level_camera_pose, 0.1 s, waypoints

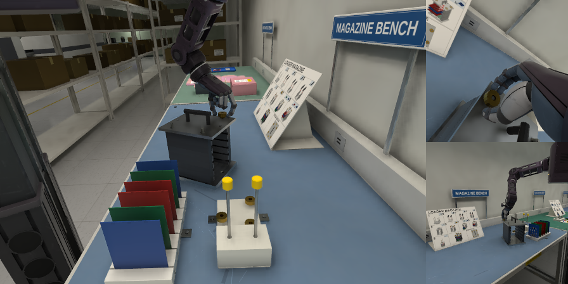R 14 232 691, 0 100 0, 92 -1 -39, 32, tips 13 17 105, 20 62 105, 6 62 105, -8 34 53, -19 33 47. Base. Camera 415, -2 43 90, 100 6 0
R503558423500600500592499461032t500500500i500500500m500500500r500500500l500500500 B500500500

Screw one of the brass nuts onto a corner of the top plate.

R504558423500600500595500531032m500501501r500500501l501500501
